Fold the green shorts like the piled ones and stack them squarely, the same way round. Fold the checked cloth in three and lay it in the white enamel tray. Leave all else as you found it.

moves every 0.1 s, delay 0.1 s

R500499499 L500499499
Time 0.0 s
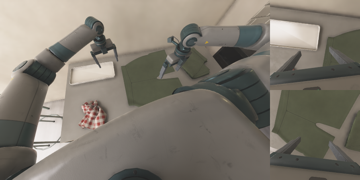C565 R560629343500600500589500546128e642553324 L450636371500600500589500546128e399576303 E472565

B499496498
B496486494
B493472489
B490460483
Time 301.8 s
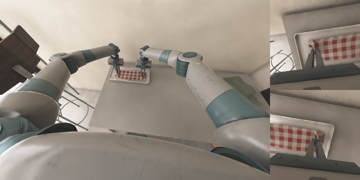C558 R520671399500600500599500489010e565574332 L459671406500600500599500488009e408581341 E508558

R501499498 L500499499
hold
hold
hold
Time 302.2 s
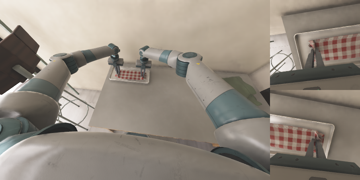C558 R520671399500600500599500489010e565574332 L459671406500600500599500488009e409581341 E508558

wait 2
L501499498
hold
R501499498500500500510 L500500498500500500510
R502499498500500500504 L499500499500500500505
R502499498500501501497 L499500499500500500504
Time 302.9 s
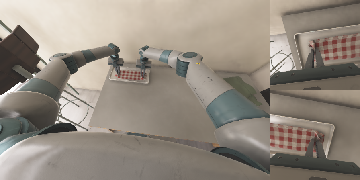C558 R520671399500600500599500489020e565574332 L459671406500600500599500488014e408581341 E508558

R503499499500500501504 L498499499
R503500499500500500509 L497499499500500500504
R504500498500500500500 L497499499
R504500498500500500504 L497499499500500500505
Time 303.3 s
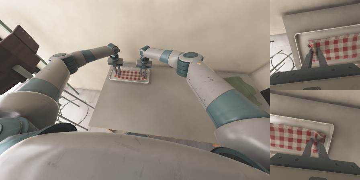C558 R520671399500600500599500488023e566574332 L458671406500600500599500488022e408581340 E508558

R505500498 L497499500
R505499498500500500505 L497500500500500500504
R504500498
R504500498500500500505 L497500499500500500505
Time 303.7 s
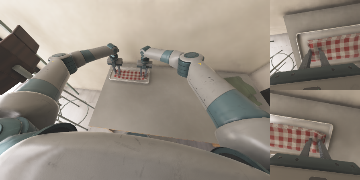C558 R521671399500600500599500488031e567574332 L457671406500600500599500488031e407581340 E508558

R504500498 L497500499
R504500498500500500504 L497500499500500500504
R504500498 L497500499
L497500499
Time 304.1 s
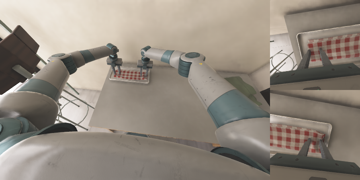C558 R523671399500600500599500488040e568574332 L456671406500600500599500488039e407582340 E508558

R503500499
hold
hold
hold
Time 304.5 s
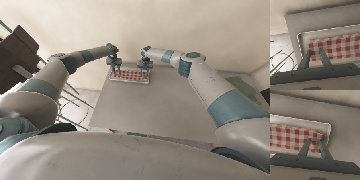C558 R523671399500600500599500488040e568575332 L456671407501600500599499488039e406582340 E508558

hold
R501496498 L499496499
R501491498 L499491499500500501500
R501484498501500500500 L500484499501500501500
R501478498502500500500 L501478498
R501475495503500500500 L501475496503500500500
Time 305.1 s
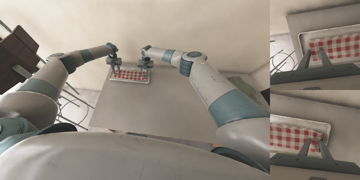C558 R523669398500600500599500488040e570573332 L456669406500600500599500488040e406580340 E508558

R500475493503500500500 L500475493503500500500
R499478492503500500500 L500478492503500500500
R499482492 L499481493503500500500
R500486493502500500500 L500486494
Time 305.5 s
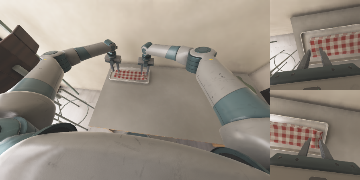C558 R523662397500600504599500488040e576568333 L455661405500600503599501488040e401577339 E508558

R501489495 L500489495
hold
hold
hold
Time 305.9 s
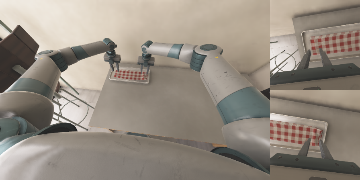C558 R523658396500600505599500488040e579565333 L455658403500600505599501488040e398576338 E508558

hold
R500501499499500500496
R500503500499500500488
R499507501498500500500
R499509502498500500490
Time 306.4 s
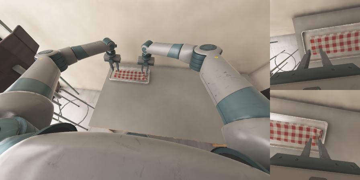C558 R523658396500600505599500488028e578566333 L455658403500600505599501488040e398576338 E508558

R499511503497500500500
R500511503497500500493
R500511502
R500512500499500500497
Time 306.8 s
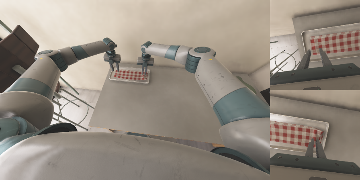C558 R522662397500600501599500488011e574569333 L455658403500600505599501488040e398576338 E508558

R501512500e487508500
R501511500500500500500
R501510499
R502509499
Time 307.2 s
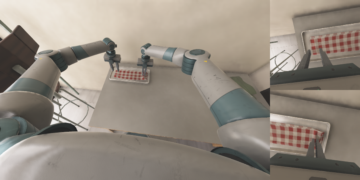C558 R522666398500600500599500488006e571571333 L455658403500600505599501488040e398576338 E508558

R502507498
R502504499
R502502499
hold
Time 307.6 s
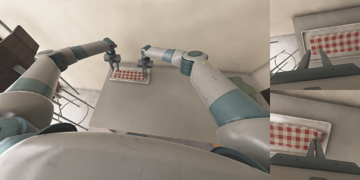C558 R522669397500600500599500488006e570573332 L455658403500600505599501488040e398576338 E508558

hold
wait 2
R501500498
R501502498
R501504498
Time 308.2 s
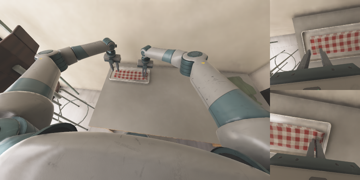C558 R523670398500600500599500488006e570573332 L455658403500600505599501488040e398576338 E508558

R502504498
R502504498
R502504498
hold
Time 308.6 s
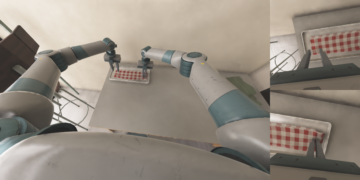C558 R523671398500600500599500488006e570574332 L455658403500600505599501488040e398576338 E508558

R501499499
hold
hold
R500499498
hold
